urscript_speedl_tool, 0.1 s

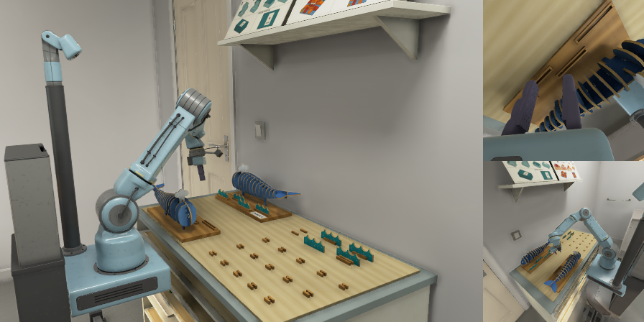R -171 370 1567, 17 96 -22, -3 -21 -98, 34. Base. Camera 1362, 0 19 98, 100 2 0

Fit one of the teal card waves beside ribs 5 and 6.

speedl(in_tool([0.201, 0.108, 0.081, 0.01, -0.03, 0.36]), a=5)
rq_move(135)
set_base([0.000, 0.000, 0.00])
